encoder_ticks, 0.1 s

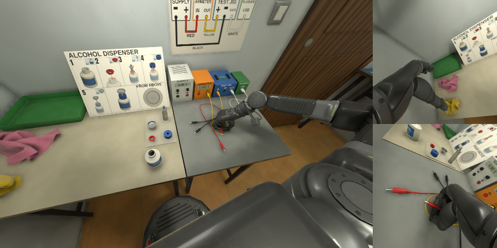R joints 86 88 -104 110 116 -44 -49, 361 -354 -5, -8 6 -99, 58 81 0, 0, tips 18 35 105, 19 55 107, 7 44 72, -10 40 64, -21 39 58. L joints 122 52 -55 76 77 -115 20, 460 383 480, 0 0 -100, -100 0 0, 96, tips 15 12 123, 21 -106 124, 4 -106 125, -13 -107 122, -28 -104 102. Torso joints 250. Base. Head -24 48. Camera 101 -32 512, 55 -27 -79, -40 -92 3
3027,3053,865,3296,3363,1553,1490,0,18,35,105,19,55,107,7,44,72,-10,40,64,-21,39,58,3435,2644,1422,2918,2925,742,2271,96,15,12,123,21,-106,124,4,-106,125,-13,-107,122,-28,-104,102,250,0,0,2048,1778,2594

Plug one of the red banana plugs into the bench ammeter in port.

3026,3052,864,3295,3363,1554,1489,0,21,54,93,23,37,94,7,44,69,-10,40,61,-20,39,55,3435,2644,1422,2918,2925,742,2271,96,15,12,123,21,-106,124,4,-106,125,-13,-107,122,-28,-104,102,250,0,0,2048,1779,2594
